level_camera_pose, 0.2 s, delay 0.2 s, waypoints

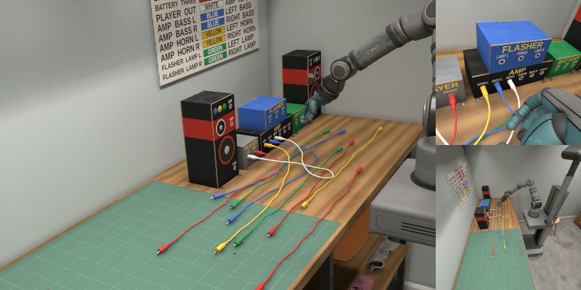R 224 532 1525, -46 84 -29, -14 26 96, 10, tips 14 24 90, 14 56 92, 5 36 62. Base. Camera 664, -3 35 93, 100 7 0
R556633631454584471486526596010t500500500i500500500m500500500 B500500500

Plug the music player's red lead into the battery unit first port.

R541635615459585468481526595010t500499500i499500500m500500499 B500501500
